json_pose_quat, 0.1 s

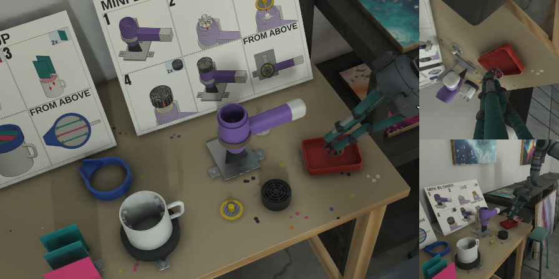R 482 -29 72, 17 69 -70, -16 -68 -71, 15. Camera -66 371 938, 60 -16 -79, -38 -92 -9
{"arm": {"position": [0.482, -0.029, 0.072], "rotation": [0.383, -0.916, 0.108, -0.046], "gripper": 0.015}}

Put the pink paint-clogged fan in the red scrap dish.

{"arm": {"position": [0.483, -0.029, 0.069], "rotation": [0.383, -0.916, 0.108, -0.045], "gripper": 0.012}}
